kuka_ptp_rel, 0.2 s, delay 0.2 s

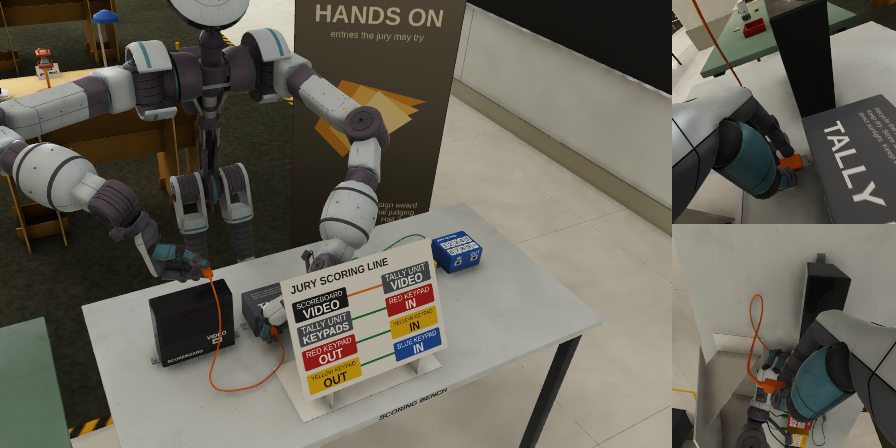R joints 104 70 -99 107 112 -49 147, 692 -262 312, 47 85 -22, -13 -18 -98, 0, tips 23 43 153, 24 71 155, 9 55 82. L joints 97 15 -122 64 -30 44 118, 719 -82 50, -23 -5 -97, -13 99 -2, 12, tips 21 -39 154, 30 -74 155, 5 -69 155. Torso joints 556. Base. Camera 1810 -552 1268, -70 41 -58, 47 88 6

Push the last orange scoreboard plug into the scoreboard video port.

R: GRIP(0.2)
L: PTP_REL {A1 0.20, A2 -0.34, A3 -0.52, A4 0.21, A5 -0.12, A6 -0.05, A7 0.74}
L: GRIP(0.0)
